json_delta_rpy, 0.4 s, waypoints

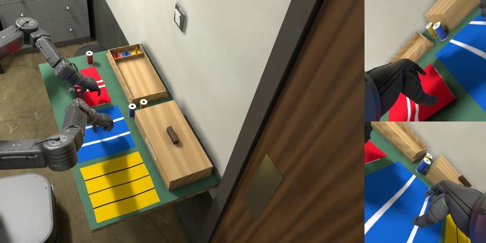R 523 -6 45, 0 0 -100, 99 14 0, 39, tips 13 4 105, 12 74 106, 5 36 62, -8 33 55, -18 33 50. L 496 192 44, 0 0 -100, -99 -14 0, 39, tips 13 -4 104, 13 -74 106, 5 -37 63, -8 -34 55, -18 -33 50. Base. Camera 446 -989 1335, 25 58 -78, 96 -27 11

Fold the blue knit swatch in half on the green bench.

{"right": {"position": {"x": -0.1, "y": -1.8, "z": 0.2}, "rotation": {"roll": 0.1, "pitch": 0.0, "yaw": 0.0}, "thumb": {"thumb_x": 0.0, "thumb_y": 0.1, "thumb_z": 0.0}, "index": {"index_x": 0.3, "index_y": -0.4, "index_z": -0.2}, "middle": {"middle_x": 0.0, "middle_y": 0.0, "middle_z": 0.1}, "ring": {"ring_x": 0.0, "ring_y": 0.4, "ring_z": -0.4}, "little": {"little_x": 0.2, "little_y": 0.0, "little_z": 0.1}}, "left": {"position": {"x": -0.4, "y": -2.1, "z": 0.6}, "rotation": {"roll": 0.2, "pitch": 0.0, "yaw": 0.0}, "grip": 0.48, "thumb": {"thumb_x": 0.0, "thumb_y": -0.1, "thumb_z": 0.0}, "index": {"index_x": 0.1, "index_y": 0.1, "index_z": -0.3}, "middle": {"middle_x": 0.0, "middle_y": -0.2, "middle_z": 0.0}, "ring": {"ring_x": 0.0, "ring_y": 0.0, "ring_z": 0.1}, "little": {"little_x": 0.3, "little_y": 0.1, "little_z": -0.2}}, "base": {"forward": -6.6, "left": -77.6, "turn_left": -0.1}}
